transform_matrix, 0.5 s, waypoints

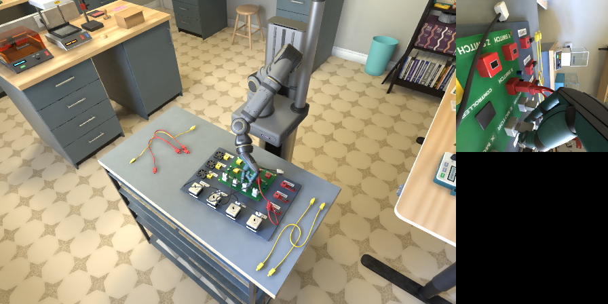R 501 233 905, 64 0 -77, 4 100 4, 5, tips 10 26 105, 14 51 107, 6 38 52. Base. Camera 1007 602 1758, -51 -45 -73, -62 78 -5
matrix: -0.771 0.045 0.635 0.501 0.061 0.998 0.003 0.233 -0.634 0.041 -0.772 0.905; gripper: 0.005; thumb: 0.010 0.026 0.105; index: 0.014 0.051 0.107; middle: 0.006 0.038 0.052
base: 0.000 0.000 0.000

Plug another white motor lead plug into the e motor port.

matrix: -0.942 0.043 0.332 0.503 0.056 0.998 0.028 0.234 -0.330 0.045 -0.943 0.905; gripper: 0.000; thumb: 0.014 0.038 0.102; index: 0.015 0.036 0.103; middle: 0.006 0.038 0.053
